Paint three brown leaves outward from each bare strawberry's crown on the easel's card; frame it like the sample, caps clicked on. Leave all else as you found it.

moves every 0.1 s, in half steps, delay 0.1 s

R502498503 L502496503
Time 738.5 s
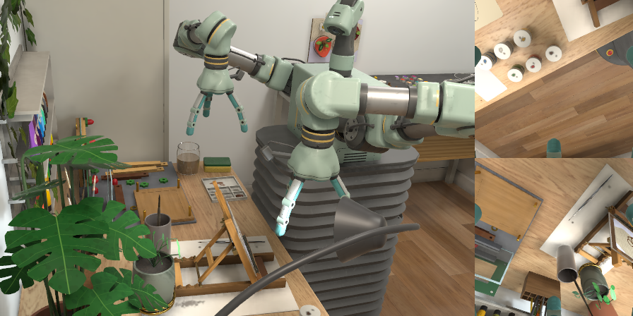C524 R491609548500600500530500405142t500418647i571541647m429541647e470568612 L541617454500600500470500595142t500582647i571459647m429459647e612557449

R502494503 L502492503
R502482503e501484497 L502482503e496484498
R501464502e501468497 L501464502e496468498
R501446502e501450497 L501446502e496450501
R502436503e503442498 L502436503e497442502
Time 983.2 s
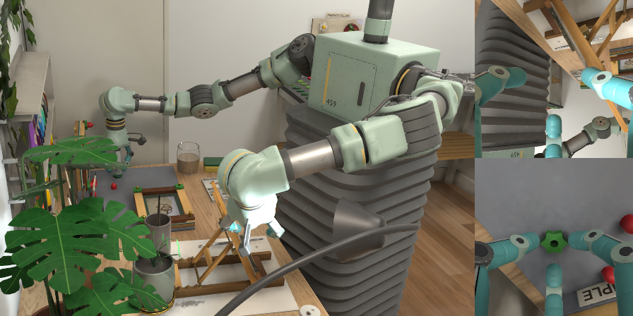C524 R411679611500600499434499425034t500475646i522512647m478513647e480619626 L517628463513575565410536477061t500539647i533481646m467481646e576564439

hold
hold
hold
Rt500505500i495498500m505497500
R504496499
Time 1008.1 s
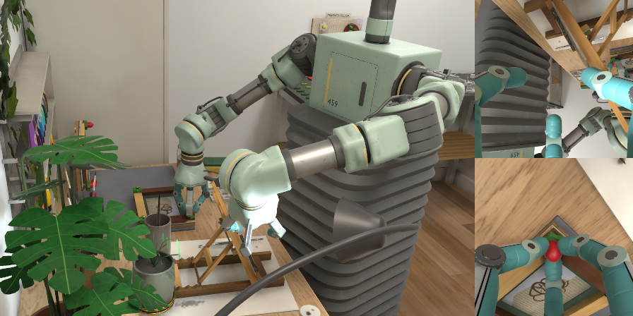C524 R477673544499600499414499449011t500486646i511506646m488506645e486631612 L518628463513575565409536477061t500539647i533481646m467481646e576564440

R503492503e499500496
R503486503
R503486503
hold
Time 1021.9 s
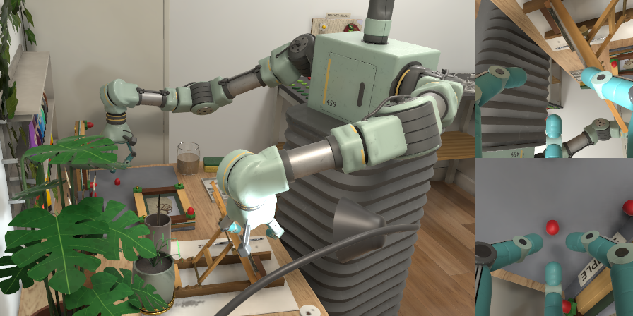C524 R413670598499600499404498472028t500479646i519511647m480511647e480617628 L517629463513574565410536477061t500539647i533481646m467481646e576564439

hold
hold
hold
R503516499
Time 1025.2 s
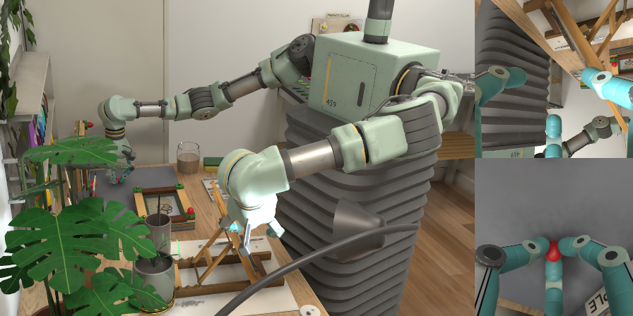C524 R413681598500600500404500473011t500486646i511507646m488507646e480620623 L517628463513575565410536477061t500539647i533481646m467481646e576564439

R511434497
R538438491
R572452485
R604472477
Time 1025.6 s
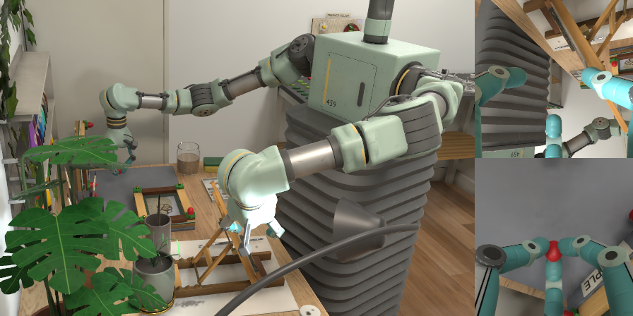C524 R416671597499600500404499473011t500486646i511507646m488507646e480618627 L517628463513574565410536477061t500539647i533481646m467481646e576564439

R620480474
R629486470e537512562
R633488472e532504557
R631488471e526500548
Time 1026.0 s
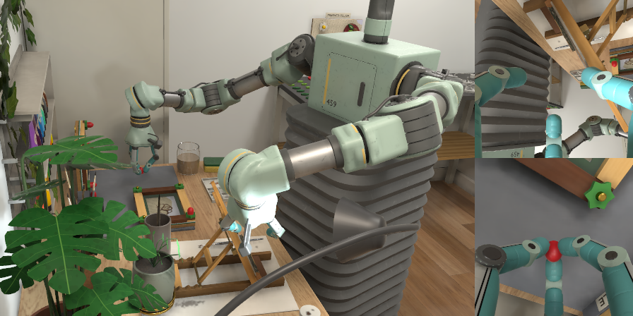C524 R437668593499600500404499472011t500486646i511507646m488507646e486621640 L517628463513574565410536477061t500539647i533481646m467481646e576564439

R629490470
R623494470
R611498475t500523485i472482476
R575500482
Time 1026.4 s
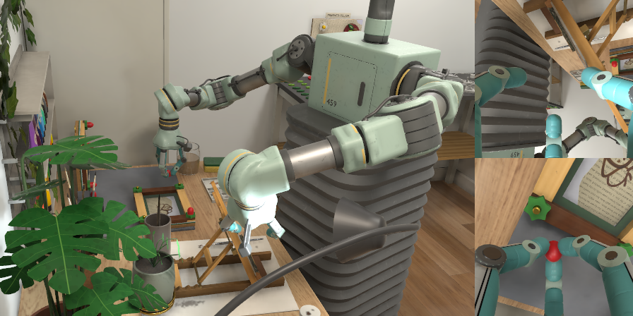C524 R458666588499600500404499472011t500486646i511507646m488507646e491620649 L517629463513574565410536477061t500539647i533481646m467481646e576564439

hold
hold
R502496501
hold
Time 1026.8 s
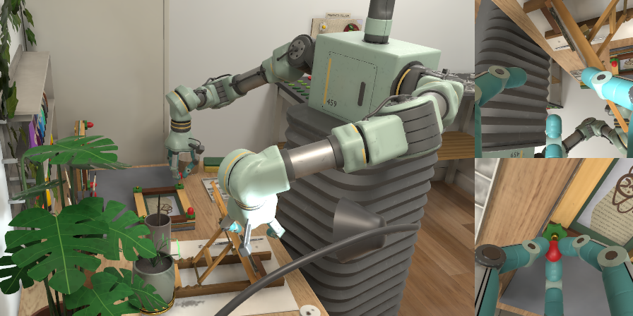C524 R465667586499600500404499473011t500486645i511507646m488507646e492620650 L517628463513575565410536477061t500539647i533481646m467481646e576564439

R502498501
R503504499
R503510499
R503514499e508522488
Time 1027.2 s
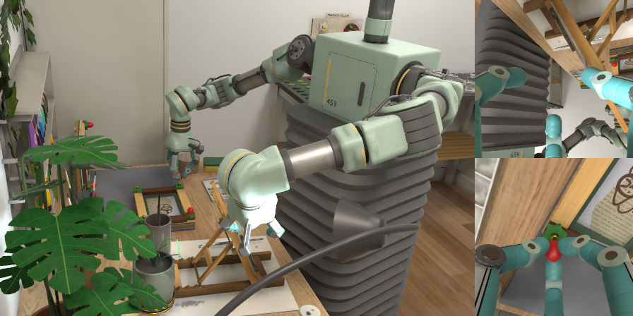C524 R465667586500600500404500473011t500486645i511507646m488507646e492620651 L517628463513575565410536477061t500539647i533481646m467481646e576564439

R503516499
R503516499
R503514499
R503512499
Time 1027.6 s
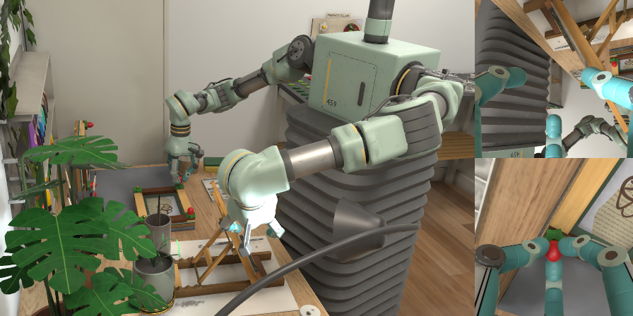C524 R465670586500600500404500473011t500486645i511507646m488507646e493623650 L517628463513574565410536477061t500539647i533481646m467481646e576564439

R502512501
R502512501
R502512501
R502512501
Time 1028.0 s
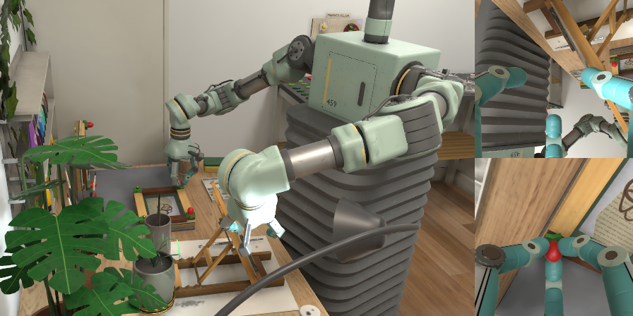C524 R465673585500600500404499473011t500486645i511507646m488507646e494625649 L517628463513575565410536477061t500539647i533481646m467481646e576564439

R502516501
hold
hold
R503506503
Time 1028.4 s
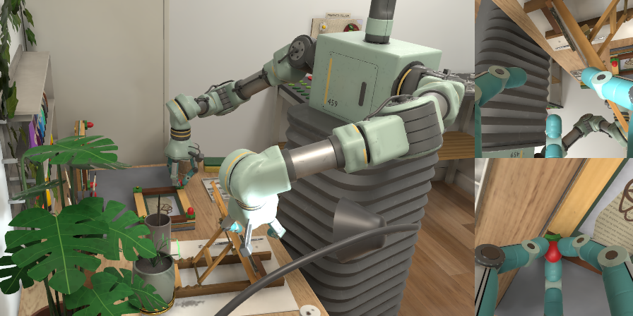C524 R465673585499600500404499473011t500486645i511506645m488506645e495625649 L518628463513574565409536477061t500539647i533481646m467481646e576564440

R503498503
R504490501
R504484501
hold
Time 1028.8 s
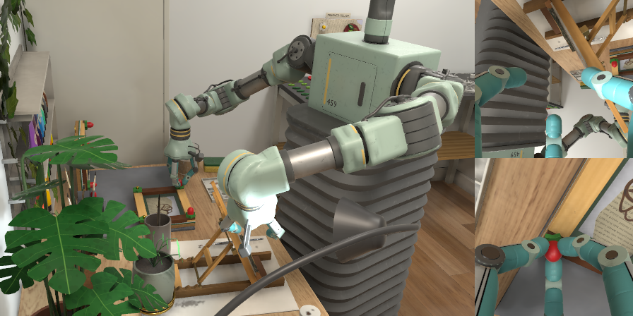C524 R465673585500600500404500473011t500486645i511506645m488507645e494625649 L517629463513574565410536477061t500539647i533481646m467481646e576564440

hold
R504492501
hold
hold
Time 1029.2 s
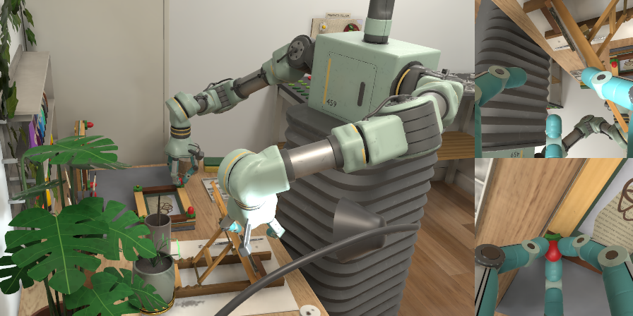C524 R465671586500600500404500473011t500486645i511506645m488507645e494623650 L517628463513574565410536477061t500539647i533481646m467481646e576564439

Ri471483476
Rt500518490i477487483m523487484
R502500501t500506497i491495496m508495496
R502502501t500499500i501500500m499500500
R503504499t500498500i502501500m499501500
